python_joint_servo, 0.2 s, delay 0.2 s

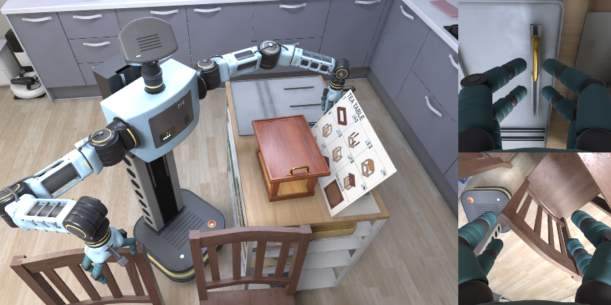R joints 95 97 -68 115 -79 114 -70, 333 -442 262, 0 0 -100, 0 -100 0, 79, tips 19 -48 131, 19 48 131, -19 48 131, -19 -48 131. L joints 98 73 -110 50 -79 82 -70, 441 636 87, -1 -1 -100, 69 -72 0, 17, tips 18 17 131, 19 -17 131, -19 -17 131, -19 17 131. Torso joints 676. Base. Camera 781 -525 1076, -41 52 -75, 79 62 0
right.servo_j([1.657, 1.693, -1.195, 2.004, -1.376, 1.990, -1.218])
right.gripper.move(0.079)
right.move_thumb(0.019, -0.048, 0.131)
right.move_index(0.019, 0.048, 0.131)
right.move_middle(-0.019, 0.048, 0.131)
right.move_ring(-0.019, -0.048, 0.131)
left.servo_j([1.703, 1.269, -1.925, 0.865, -1.383, 1.436, -1.228])
left.gripper.move(0.017)
left.move_thumb(0.018, 0.017, 0.131)
left.move_index(0.019, -0.017, 0.131)
left.move_middle(-0.019, -0.017, 0.131)
left.move_ring(-0.019, 0.017, 0.131)
torso.move(0.676)
base.move(0.000, 0.000, 0.000)

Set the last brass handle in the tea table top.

right.servo_j([1.657, 1.692, -1.195, 2.003, -1.376, 1.990, -1.218])
right.gripper.move(0.080)
left.servo_j([1.680, 1.253, -1.927, 0.843, -1.373, 1.408, -1.236])
left.move_thumb(0.018, 0.016, 0.131)
left.move_index(0.019, -0.016, 0.131)
